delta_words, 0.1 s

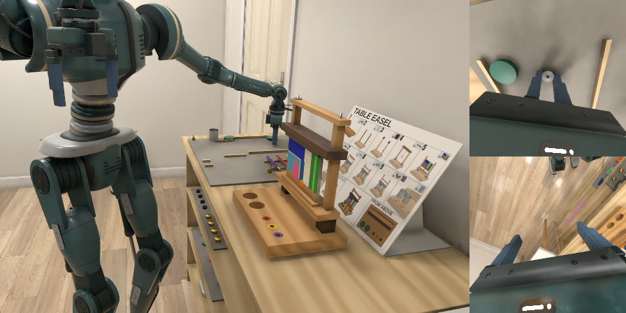R -276 130 701, 0 100 0, 50 0 86, 110. L 190 456 1533, -1 100 0, -12 0 -99, 23. Base. Camera 483, 1 33 94, 100 -4 0

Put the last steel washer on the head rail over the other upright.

R right 0 L right 2 up 24 near 11 tipaway 0 close 22 B500500500
